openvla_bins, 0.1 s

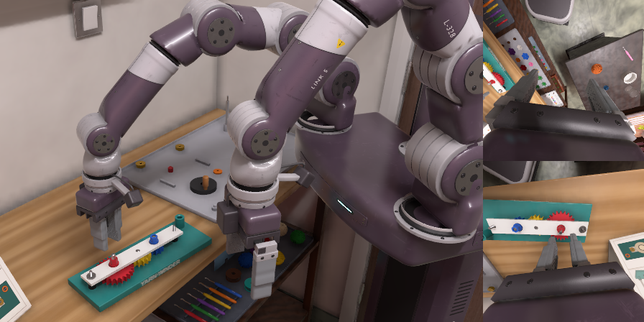R -261 150 1011, -6 87 48, -49 40 -78, 27. L 9 156 772, -4 87 49, 36 47 -81, 94. Base. Camera 743, 5 -87 -48

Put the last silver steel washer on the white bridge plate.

141 118 143 128 128 128 73 128 128 128 128 128 128 255 128 128 128
